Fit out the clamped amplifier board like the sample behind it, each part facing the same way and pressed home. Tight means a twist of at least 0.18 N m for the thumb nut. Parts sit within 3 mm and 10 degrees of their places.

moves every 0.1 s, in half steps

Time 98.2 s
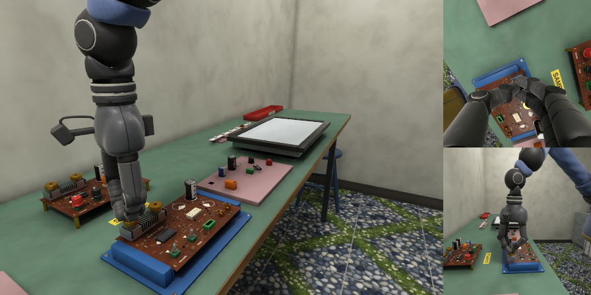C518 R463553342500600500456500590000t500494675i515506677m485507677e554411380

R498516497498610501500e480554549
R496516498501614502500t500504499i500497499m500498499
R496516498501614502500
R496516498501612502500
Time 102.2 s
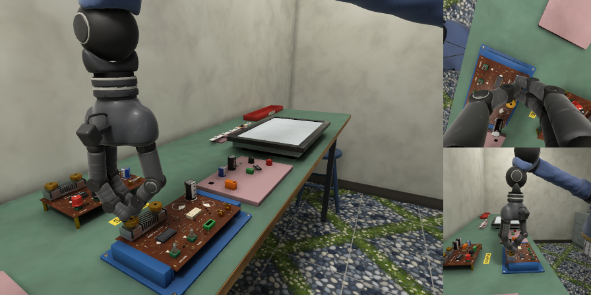C518 R464551342500600500401500512000t500496675i515505677m485506677e548444407

R507498503501398497500e509464488
R503498505499396498500
R501498506499396498500t500511494i500490495
R500498507499396498500t500509495i500491496e508464481
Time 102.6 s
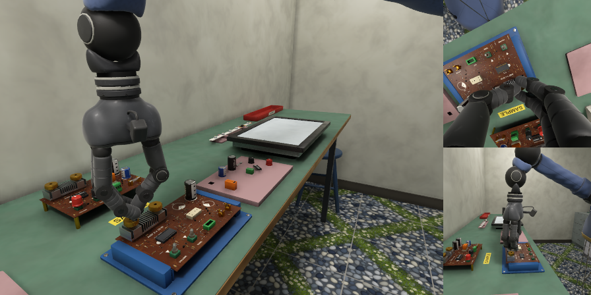C518 R465551343500600499419500441000t500496675i515505677m485506677e550437405

R497498507502402499500t500504498i500495498m500496499
R498498504502408499500t500499500i500499500m500499500
R497498502499412498500t500498500i500501500m500501500e502486487
R495498503499410498500t500498500m500501500
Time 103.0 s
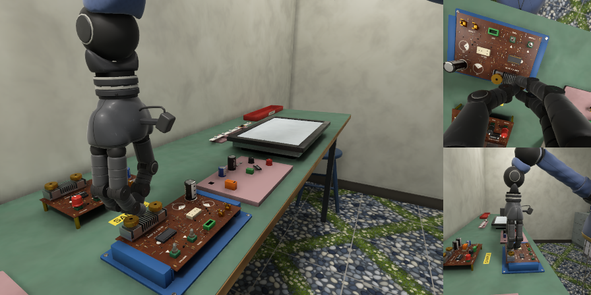C518 R464551344501600499472500404000t500494675i515506678m485507677e551429400

R495498503500402500500
R496498500502396499500
R495498499502396499500e502464461
R493498497499394498500m500499500
